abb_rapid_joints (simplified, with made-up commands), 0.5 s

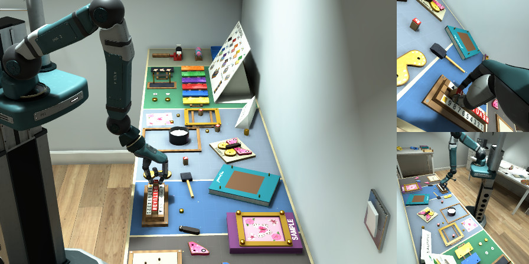R joints -21 52 132 -43 -13, 447 155 60, 8 -12 -99, 85 52 1, 6, tips 15 31 124, 16 59 126, 6 44 72. Torso joints 761. Base. Camera 1319 -933 1017, -48 73 -48, 83 55 1
MoveAbsJ [-20.9,52.2,132.2,-42.6,-13.3], v10, fine, tool0;
g_MoveTo 5.8;
Set_thumb [15.5,30.7,124.2];
Set_index [15.6,59.1,125.8];
Set_middle [6.5,44.0,72.4];
Set_torso [761.3];
Set_base [0.0,0.0,0.0];

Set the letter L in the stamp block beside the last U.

MoveAbsJ [-20.4,54.4,131.0,-43.8,-13.9], v30, fine, tool0;
g_MoveTo 2.5;
Set_thumb [15.0,32.5,124.1];
Set_index [16.1,57.1,125.8];
Set_middle [6.4,43.9,72.7];
Set_base [-0.2,0.0,0.0];
